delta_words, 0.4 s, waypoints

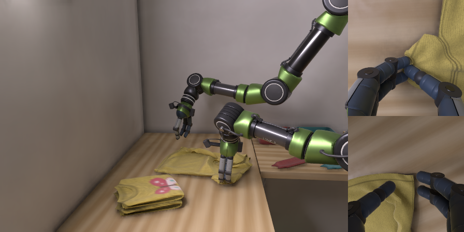R 18 395 1332, -17 98 11, 54 0 84, 30, tips 0 -24 145, 12 23 147, -12 23 147. L 158 443 969, -10 99 3, 31 0 95, 0, tips 0 6 144, 12 -3 147, -12 -3 146. Base. Camera 467, -1 23 97, 100 3 0

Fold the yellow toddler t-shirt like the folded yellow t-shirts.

R right 2 down 14 near 1 tipnear 1 cw 1 tipright 1 open 1t500500500i500500500m500500500 L right 0t500472482i500525485m500521487 B500500500
